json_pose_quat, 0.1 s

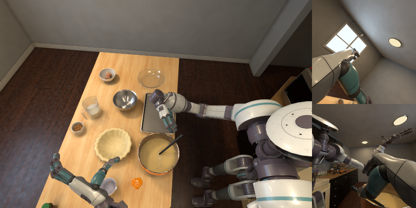R 458 -200 243, -61 60 -51, 18 74 65, 55, tips 21 21 153, 30 96 155, 6 96 154. L 812 121 591, 16 -98 -10, -94 -13 -31, 119, tips 21 44 130, 30 -160 131, 6 -161 131. Camera 576 302 1207, 1 -57 -82, -100 -7 4
{"right": {"position": [0.458, -0.200, 0.243], "rotation": [0.337, 0.035, -0.869, -0.362], "gripper": 0.055, "thumb": [0.021, 0.021, 0.153], "index": [0.030, 0.096, 0.155], "middle": [0.006, 0.096, 0.154]}, "left": {"position": [0.812, 0.121, 0.591], "rotation": [0.348, 0.482, -0.562, 0.575], "gripper": 0.119, "thumb": [0.021, 0.044, 0.130], "index": [0.030, -0.160, 0.131], "middle": [0.006, -0.161, 0.131]}}

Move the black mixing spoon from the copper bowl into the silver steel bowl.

{"right": {"position": [0.453, -0.195, 0.222], "rotation": [0.342, 0.048, -0.867, -0.359]}, "left": {"position": [0.812, 0.122, 0.591], "thumb": [0.021, 0.045, 0.130]}}
